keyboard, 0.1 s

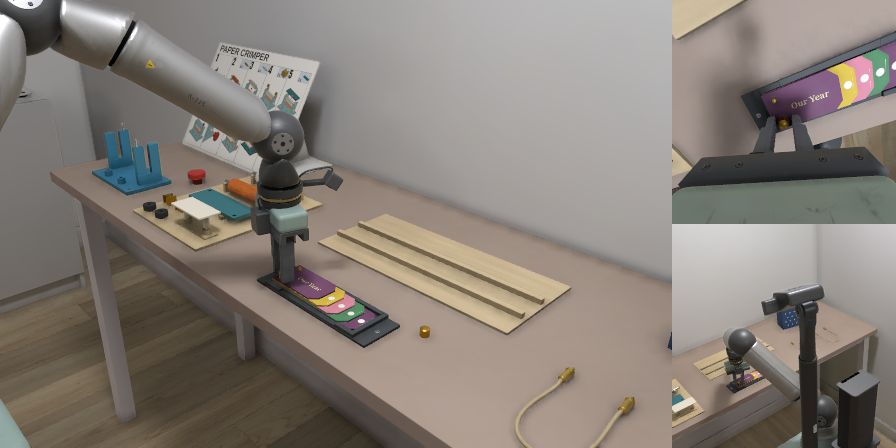R -86 481 868, 0 100 0, 44 0 -90, 23. Base. Camera 1315, 0 42 91, 100 0 0

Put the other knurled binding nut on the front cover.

> r7
